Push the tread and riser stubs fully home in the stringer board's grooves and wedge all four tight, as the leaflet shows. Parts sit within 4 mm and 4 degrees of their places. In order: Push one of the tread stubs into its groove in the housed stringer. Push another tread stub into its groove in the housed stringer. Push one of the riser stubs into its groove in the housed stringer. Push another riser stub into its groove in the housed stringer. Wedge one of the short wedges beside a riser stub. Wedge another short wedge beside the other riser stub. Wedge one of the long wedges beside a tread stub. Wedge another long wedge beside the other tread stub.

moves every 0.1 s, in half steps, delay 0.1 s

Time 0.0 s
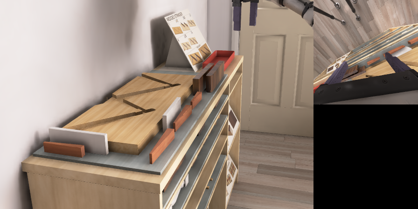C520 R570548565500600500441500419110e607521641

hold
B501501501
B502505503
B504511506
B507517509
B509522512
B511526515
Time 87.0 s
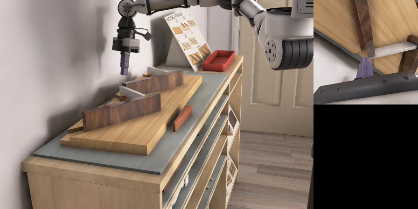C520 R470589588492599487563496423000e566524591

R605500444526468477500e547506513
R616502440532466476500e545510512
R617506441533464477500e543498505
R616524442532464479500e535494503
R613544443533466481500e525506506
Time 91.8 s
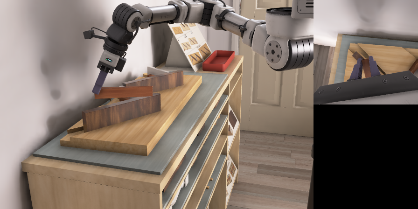C520 R447584520455589495486499599020e538540583

R424512452497434500500
R445518464499452502500
R464520477499470502500
R484512491500486500500
R495506497
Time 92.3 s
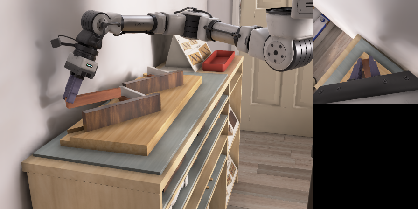C520 R432587511462589475445500583020e527548577

hold
hold
R499520502
R498542503
R499560502499500502500
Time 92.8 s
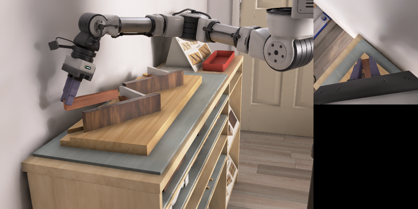C520 R431592511462589475444500583020e527550577

R500564500
R501562498
R500554500
R500540500
R502526501
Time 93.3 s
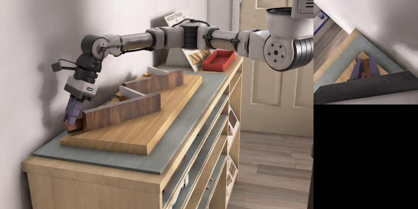C520 R431606511461589475444500583020e528557578

R500512500
R500506500500500500511
hold
hold
hold
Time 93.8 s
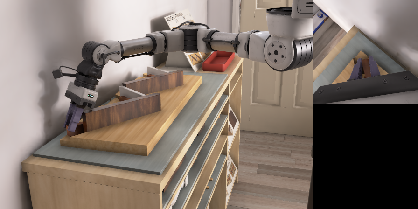C520 R431608511461589475444500583020e528558578

hold
hold
R498500499
R490498493505498506500
R482494487509494511500
R479492485511492515500
